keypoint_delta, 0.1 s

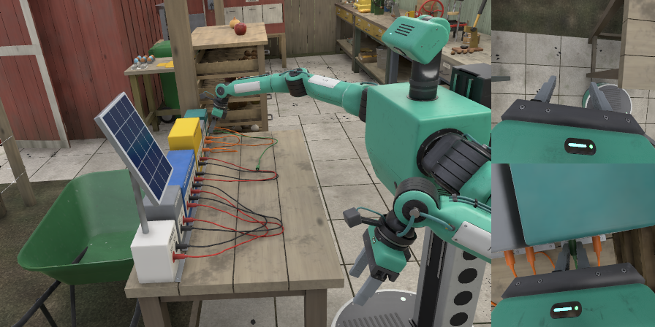R -220 703 1853, -42 91 1, 2 0 100, 14. L 177 576 615, -42 91 5, 13 0 99, 66. Base. Camera 1610, -3 44 90, 100 8 0

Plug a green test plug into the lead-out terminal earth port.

R501499501500501487500501511 L500500500500500500500500500 B500500499
